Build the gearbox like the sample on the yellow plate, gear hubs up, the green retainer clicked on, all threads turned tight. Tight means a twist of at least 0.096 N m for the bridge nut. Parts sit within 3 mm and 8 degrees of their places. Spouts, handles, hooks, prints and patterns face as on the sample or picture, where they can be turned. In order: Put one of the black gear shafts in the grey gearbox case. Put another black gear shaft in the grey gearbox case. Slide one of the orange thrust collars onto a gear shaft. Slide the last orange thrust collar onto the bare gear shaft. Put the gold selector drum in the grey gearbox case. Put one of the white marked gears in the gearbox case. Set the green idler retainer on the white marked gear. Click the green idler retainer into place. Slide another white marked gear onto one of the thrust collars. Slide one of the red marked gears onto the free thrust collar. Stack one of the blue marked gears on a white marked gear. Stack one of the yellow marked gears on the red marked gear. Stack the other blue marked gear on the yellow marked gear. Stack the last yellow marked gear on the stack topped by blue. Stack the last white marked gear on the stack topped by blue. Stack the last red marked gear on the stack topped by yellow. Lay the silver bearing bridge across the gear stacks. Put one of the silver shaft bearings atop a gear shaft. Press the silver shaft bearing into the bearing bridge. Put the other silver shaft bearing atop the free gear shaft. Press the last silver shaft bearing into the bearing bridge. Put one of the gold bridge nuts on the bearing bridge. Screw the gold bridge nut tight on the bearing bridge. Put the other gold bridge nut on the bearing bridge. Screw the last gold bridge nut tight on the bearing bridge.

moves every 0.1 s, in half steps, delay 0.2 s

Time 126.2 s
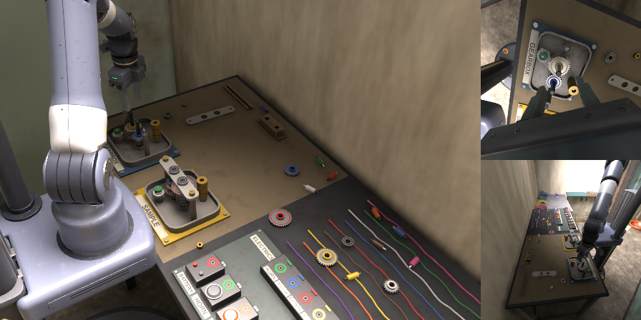C541 R430697530500600499537501593052e427583466

R601520473
R602520470
R604520469
R603520472
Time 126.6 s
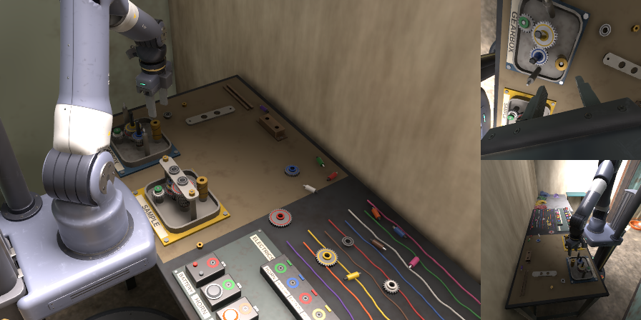C541 R450701524499600499537501593052e436583466

R601520473501498497500
R603520472
R602518470
R600520471
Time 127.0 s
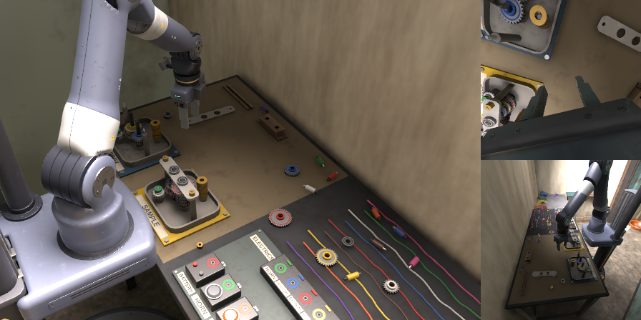C541 R470705519500600500536500593052e444585466

R603520472
R600520471500498500500
R600518471
R600518471
